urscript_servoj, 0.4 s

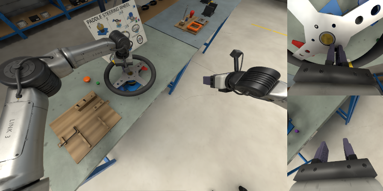R joints 99 74 -96 126 -115 61 47, 507 -330 183, 63 13 -76, 20 -98 0, 44. L joints 96 20 -103 70 -81 82 -124, 637 109 116, 0 0 -100, -11 99 0, 9. Torso joints 294. Base. Head 0 63. Camera 223 0 565, 45 0 -89, 0 -100 0
servoj([1.7201, 1.3000, -1.6726, 2.1972, -2.0072, 1.0582, 0.8180]) # right
rq_move(136) # right
servoj([1.6828, 0.3440, -1.7901, 1.2222, -1.4119, 1.4384, -2.1729]) # left
rq_move(232) # left
set_torso([0.294])
set_base([0.000, 0.000, 0.0000])
set_head([-0.0009, 1.0992])

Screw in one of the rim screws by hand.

servoj([1.6621, 0.3494, -1.7512, 1.2245, -1.4394, 1.4614, -2.8268]) # left
rq_move(190) # left
set_base([0.000, 0.000, 0.0001])
